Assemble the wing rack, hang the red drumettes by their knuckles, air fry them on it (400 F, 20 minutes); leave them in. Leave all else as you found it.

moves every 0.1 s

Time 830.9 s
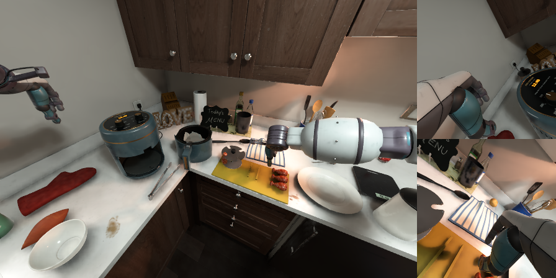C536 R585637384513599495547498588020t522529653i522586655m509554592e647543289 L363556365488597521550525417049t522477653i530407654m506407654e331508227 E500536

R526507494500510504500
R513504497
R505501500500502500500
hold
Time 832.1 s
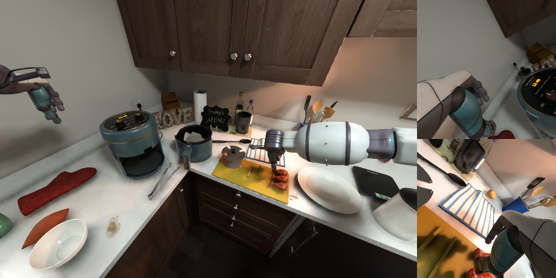C536 R592645383527595485548500588020t522529653i522586655m509554592e643545295 L363557365487597521550524417049t522477653i530407654m506407654e332508227 E500536

R498514501496496491500
R498517500496497493500
R499518500497497494500
R499517501497498495500
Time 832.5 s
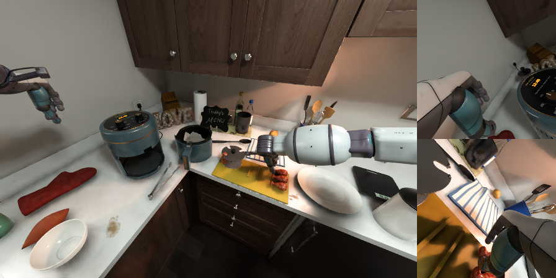C536 R591651383538591482543500590020t522529653i522586655m509554592e637547301 L363556365487597521550524417049t522477653i530407654m506407654e332508227 E500536

R500510501498498496500
R499504500
hold
hold
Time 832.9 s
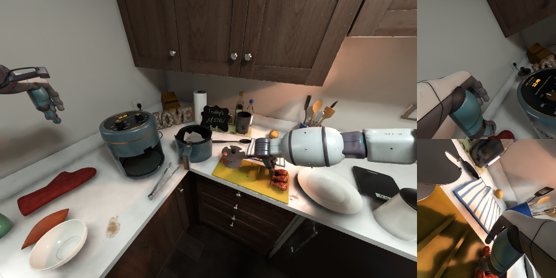C536 R591654383542589481542500591020t521529653i522586655m509554592e635548303 L363556365487597521550524417049t522477653i530407654m506407654e332508227 E500536

hold
hold
hold
Rt500504500i500497500
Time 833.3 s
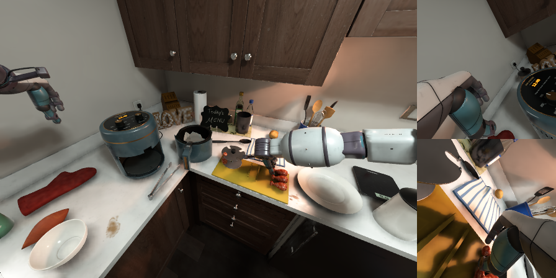C536 R591654383541589481542500591020t521529653i522586655m509554592e635548303 L363556365487597521550524417049t522477653i530407654m506407654e332508227 E500536

Rt500506500i501495500
hold
Rt500505500i501495500
Rt500505500i500496500
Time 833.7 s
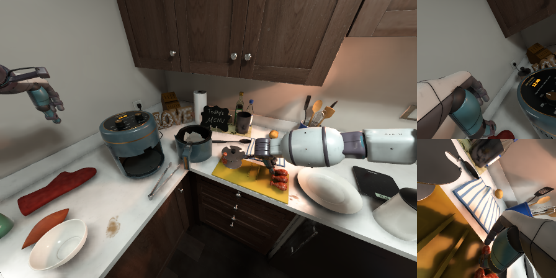C536 R591654383541589481542500591012t522535653i523581655m509554592e635548303 L363556365487597521550524417049t522477653i530407654m506407654e332508227 E500536

Rt500505500i500496500
Rt500501500i500499500
Rt500503499i501496499m500500498
Rm500500496
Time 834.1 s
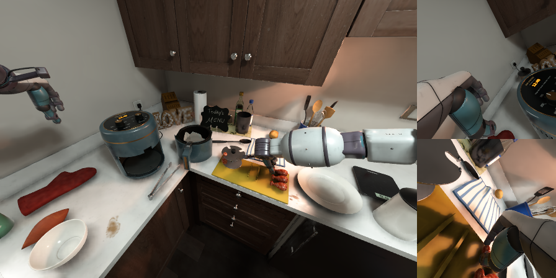C536 R591654383541589481542500591009t522538654i523580655m509555591e635548303 L363556365487597521550524417049t522477653i530407654m506407654e332508227 E500536

Rt500505499i501494499
Rm500500496
Rm500500496
hold
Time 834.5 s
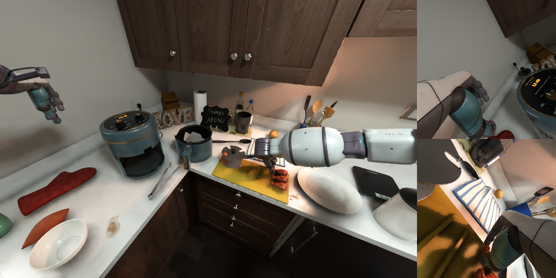C536 R591654383541589481542500591008t522538654i523580655m509555586e635548303 L363556365487597521550524417049t522477653i530407654m506407654e332508227 E500536

R500500500500500501500
R501498500502500505500
R503495499504500509500
R505490497507500515500e527496471
